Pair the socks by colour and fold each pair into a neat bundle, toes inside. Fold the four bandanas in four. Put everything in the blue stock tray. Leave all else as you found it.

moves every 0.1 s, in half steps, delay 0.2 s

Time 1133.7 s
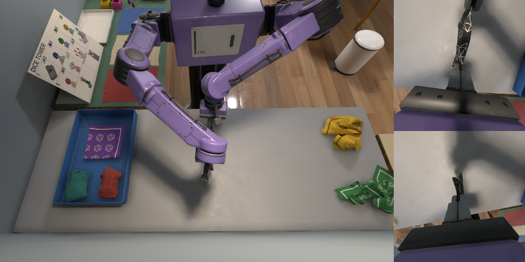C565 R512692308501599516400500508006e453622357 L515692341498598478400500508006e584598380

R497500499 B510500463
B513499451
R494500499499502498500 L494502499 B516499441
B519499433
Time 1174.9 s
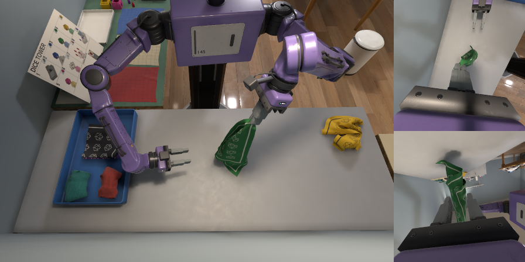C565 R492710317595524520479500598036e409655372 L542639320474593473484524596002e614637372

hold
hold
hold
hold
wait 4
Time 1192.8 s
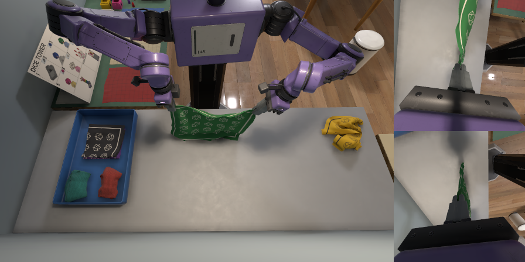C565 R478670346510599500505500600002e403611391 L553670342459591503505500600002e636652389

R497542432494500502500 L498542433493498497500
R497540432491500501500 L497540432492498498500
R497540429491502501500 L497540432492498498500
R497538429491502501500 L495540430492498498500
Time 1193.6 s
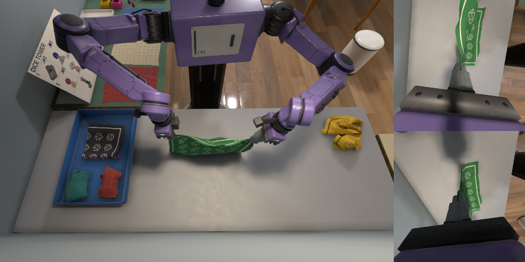C565 R477684324508599494505505600002e410614380 L552684320462592496504506600002e627655382

R497542432 L495542433492498498500
R497542432492500498500 L497542432492498498500
R497542432493500500500 L498542433493498497500
R498542433491500501500 L498544433493498497500e458518478
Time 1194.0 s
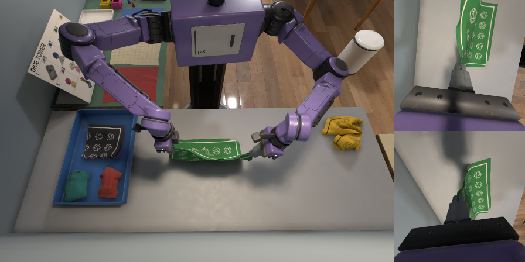C565 R476691313508599490505509599002e413618374 L552691309463592492503510599002e622657378

R498544433491502501500 L498544433493500497500
R498542433 L496544435492500498500
R496542435493502500500e526532470 L496542437
R498538441493500500500 L496540442493498497500
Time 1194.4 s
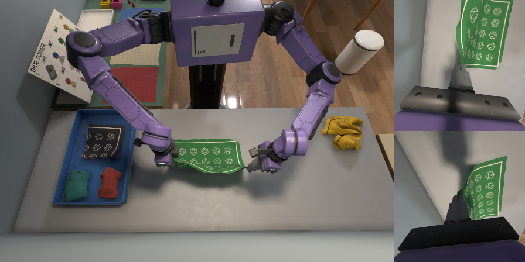C565 R475698302508599486505513599002e418621369 L551698298464593489503513599002e614659374

R499532450 L497532451494498499500
R499524460494500499500 L498526462494498499500
R500514476 L500514478
hold
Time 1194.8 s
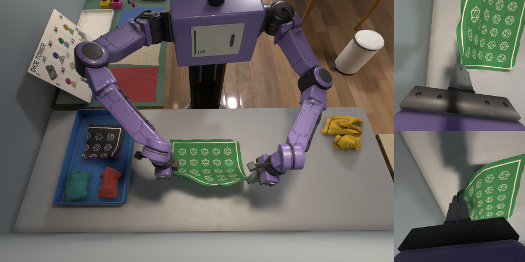C565 R475705293507598484505516599002e422626364 L551705288465593486502516599002e607660371

hold
hold
L500500500
hold
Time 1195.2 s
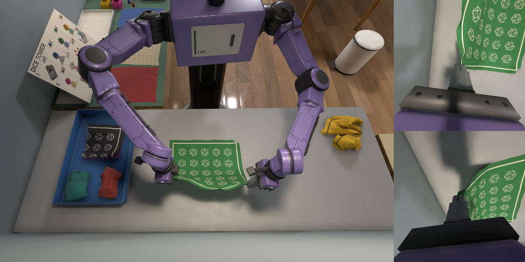C565 R475706290508598483506517598002e423626364 L551706287465592485502517599002e607660370

hold
hold
R499498498
R498500494 L498498494
R498500487 L496500488
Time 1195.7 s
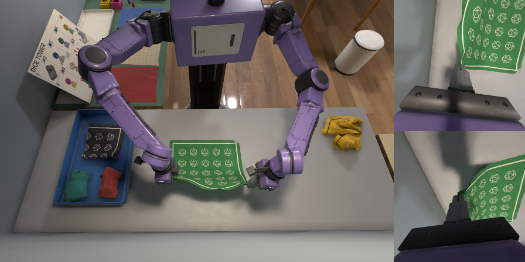C565 R475706290508598482506517598002e423626364 L551706286465592485502517599002e606660370

R497502478 L494500477
R495502472 L494502470
R493502469 L493500466
R493502469 L493500466
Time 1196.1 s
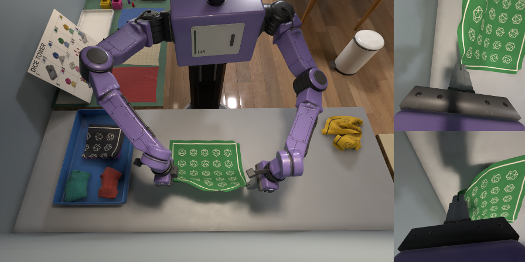C565 R474706287508598483506517598002e424627363 L550706284465592485502517599002e603659369

R494500470 L495500472
R496500476 L497502478
R497500485 L498500487
hold
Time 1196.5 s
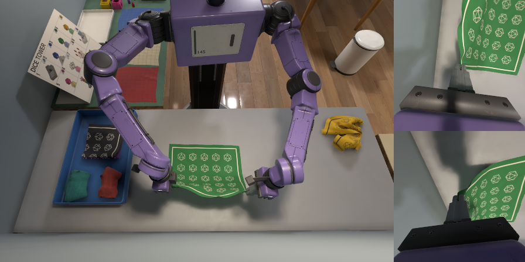C565 R473707283508598483506517598002e427629361 L549706279465592485502517599002e596657366

hold
hold
hold
hold
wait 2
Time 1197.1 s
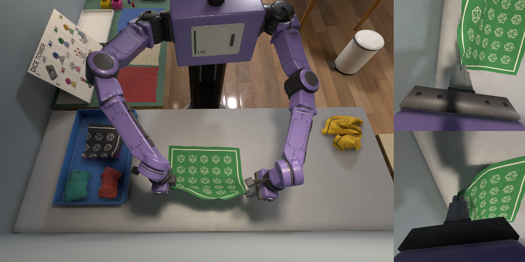C565 R473707282508598482506517598002e428629361 L549706278465592485502517599002e594657366

hold
R499500513 L501500512502502499500
R498500526503498501500 L500500524503504498500
R496500544504498499500 L498500543505506497500
R495500557506496498500e462494522 L495502557506510498500
R496504568 L495504567506512498500
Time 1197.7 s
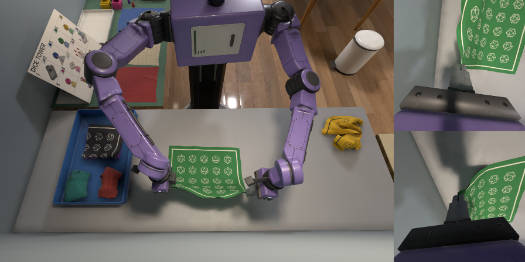C565 R473707285508598483505516599002e426628362 L549707281466593486504516599002e597657367

R497504573503494498500 L497506573506514498500
R497506573 L495508574503514498500
R496508571502494499500 L497508573501516497500
R495512567501494497500 L495512569497516499500e549524529
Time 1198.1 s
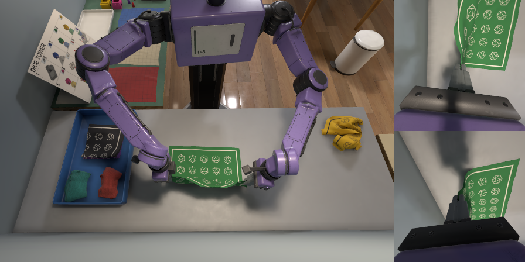C565 R472707296509598485503514599002e418627367 L548707292466594491511513599002e607660370

R496516564499492498500 L495516567494516499500e547530533
R493524561493492500500 L494524562488516501500e547534536
R494532558486492500500 L495530559484518501500
R493538556481492501500e456518535 L497540558480518502500
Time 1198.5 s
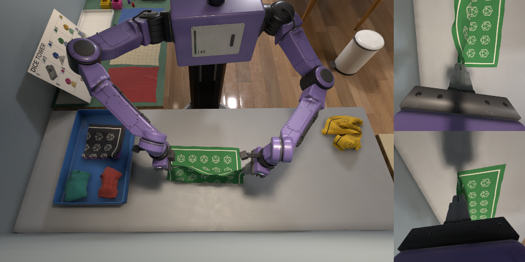C565 R472710306511598485499516599002e412626372 L547710303466594491519516597002e615664375

R494546555478492500500 L497544558475518503500
R495550552476492500500 L497550556471518501500
R496554551474492501500 L496552554471518501500
R497552548474492501500 L498554550470518499500
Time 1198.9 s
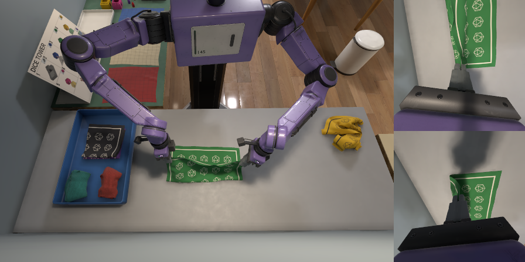C565 R470717315511596474495527596002e405629378 L547717312464592482528529591002e623670384

R497552548475490503500 L497554548472518498500
R498552546477490502500 L499554547473518497500
R499552544477490502500 L498554546475518495500
R497554541478488503500 L498554543475518495500
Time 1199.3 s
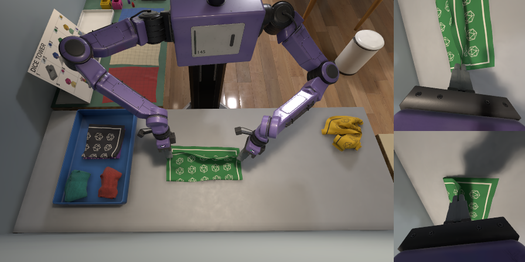C565 R470725323512591461490540591002e400634382 L546725320463588471538543582002e629674392

R499554540480488502500 L500556542474518494500e517526542
R499556537480488502500 L499554537475516493500
R500552534481488501500 L498552536477516492500
R499544527484490501500 L499544527481514494500
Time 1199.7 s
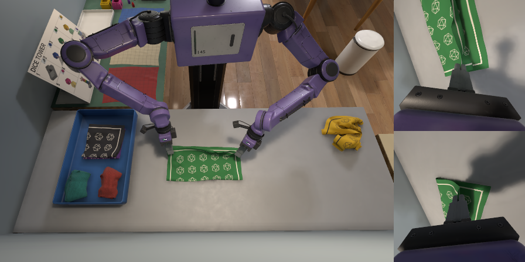C565 R470734330513586451483550585002e398640384 L546734327462585462547552571002e633678399

R499534520487492502500 L500536522485512496500
R501522512 L500522514491506497500
hold
hold
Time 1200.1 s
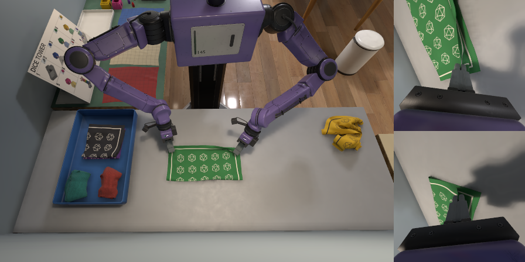C565 R470741333515582445479557580002e397645385 L546741331462582457553557562002e634680402

hold
hold
R501490494503502501500 L499484488504498502500
R501478487506504498500 L500468476509494503500
R501466477510506498500 L500448458518490505500
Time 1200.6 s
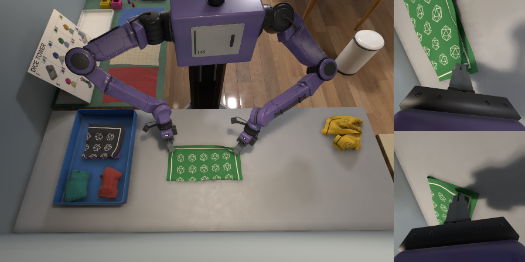C565 R470741334515582445479557579002e398645384 L546741331463582457553557563002e634680402

R501460473515508497500 L499436450522488507500e482480457
R502458472515508497500 L498432445523488506500e478478454
R502458472515508497500e503474498 L497434446522488507500
R503462476512506499500e502474496 L499442452519488504500
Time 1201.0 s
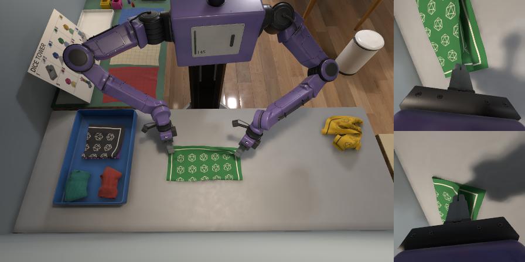C565 R470735330514586450483552584002e398641384 L546732323463585463547552571002e632677396

R501468480509504499500 L499450460515490504500
R501474484507504500500 L499460467511492502500
R501482487506504498500 L499470474509494503500
R502486492 L499480481
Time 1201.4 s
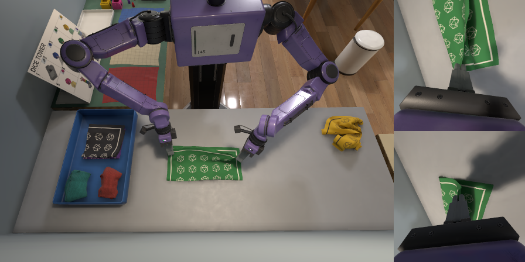C565 R470730326513588455486547587002e399637383 L546723316463588470542545579002e628673390

R501490494 L501486487
R500498500 L501498497
R499506506498498501500 L501510504497502499500
R499518513494496502500 L500530517489506498500
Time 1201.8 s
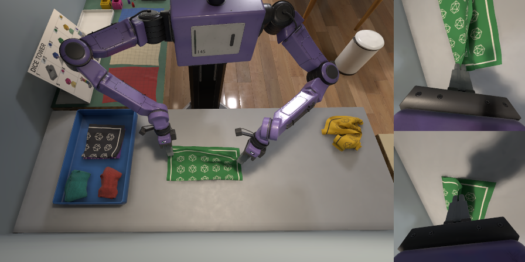C565 R470728325513589456487545588002e399636383 L546720314462588471540544580002e627672388

R498526518490494502500 L499546527482510498500
R499532523487494502500 L500556534479512498500
R499534523487492502500 L501556536479512498500e518530541
R499536523488494501500 L501554536482512495500
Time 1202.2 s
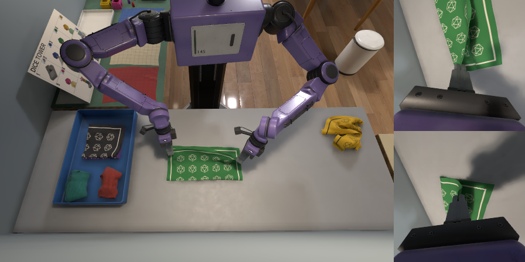C565 R470731327514587453484549586002e398638384 L546727317462586466544549575002e629674392

R499536523490494502500 L501552533484510494500
R498534521490494502500 L499550530484510494500
R499530520490494502500 L499548527487508495500
R500526517 L500540524489506495500
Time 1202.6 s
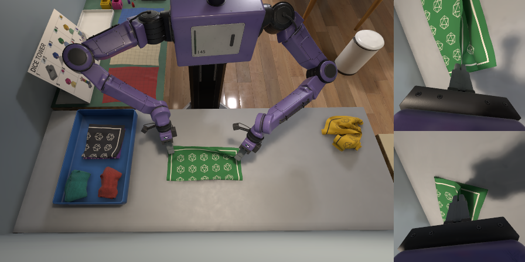C565 R470737331514584448481554582002e398643384 L546735322462583460550555567002e631678397

R500520514496498501500 L501530519492504496500
R500512507496498501500 L501518512
L499510506497502499500
hold
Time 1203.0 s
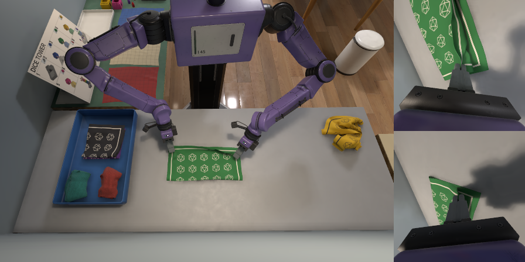C565 R470741333515582445479557580002e398645384 L546741326463582457553557563002e632680400

R500500500500500500500 L500500500
hold
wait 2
R499492496503502501500 L499490496503498501500
R499482488506504498500 L500480490507496503500
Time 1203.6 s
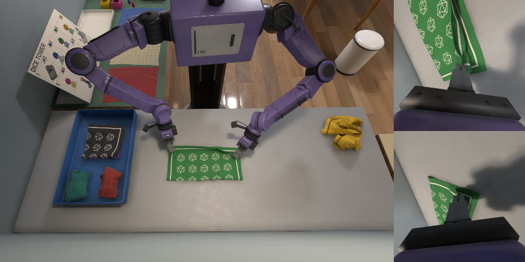C565 R470741333515582445479557579002e398646384 L546741326462582457553558562002e632680400

R501466480510508498500 L499464481512492504500e495490482
R501456473515510497500 L500454476518490505500e493486476
R502448467518510497500 L499448471521488505500e487484468
R503446462520510498500 L500444466523486506500e484480463
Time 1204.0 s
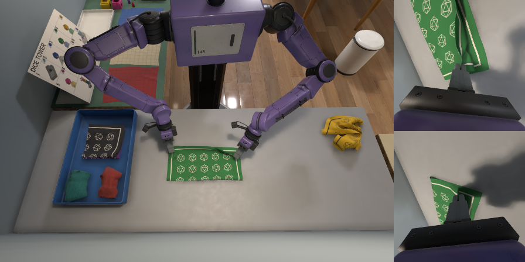C565 R470738331514584447481555582002e398643384 L546738324462583459551556566002e631679398

R503444459522512497500 L501446463525486505500
R504444456522512497500 L500446461526484506500
R502444454523512498500 L500450461528484505500
R501444453525510497500 L500452461528482505500
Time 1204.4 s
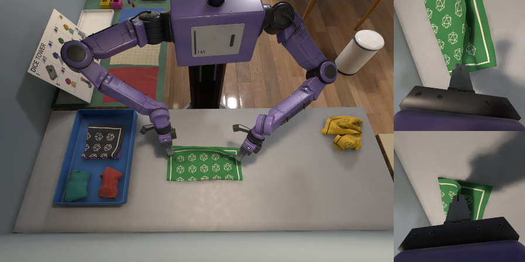C565 R470729325512589456487545588002e400636382 L546729319463587467544548576002e629675392

R501444453525510497500 L501454460528482502500
R500444451527508496500 L502454457530482501500
R502446450526508499500 L502458457529482499500
R502450447525508497500e532480473 L501462456526482499500
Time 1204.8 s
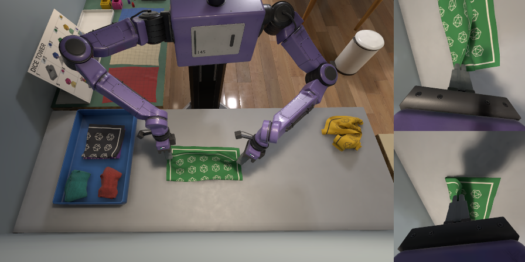C565 R470720318511594468493533594002e404629379 L546721312463590478535536587002e624671384

R503458444520508498500e536488468 L500470454522480500500
R502468443516508499500e536496468 L501476448519482499500
R501478438513506501500e541498464 L500482444514482500500
R502486436508506502500e543504463 L501486438512484499500
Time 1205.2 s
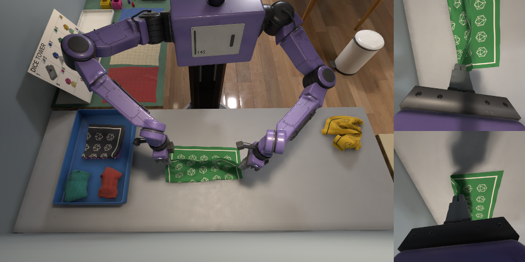C565 R470712309511597480498520598002e410626374 L546715305465593487525522594002e616666377

R502490433506506501500 L502492436507486500500
R503494434504504502500 L502494433504488499500
R502494443501504502500 L502496440503490498500
R501496456 L501498453502492499500
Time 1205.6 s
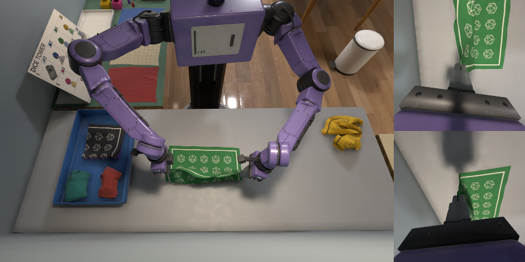C565 R470710298510598485501515599002e417627368 L546713295466594491517515597002e607663371

R501498473 L501498470
hold
hold
R500500500500500500500
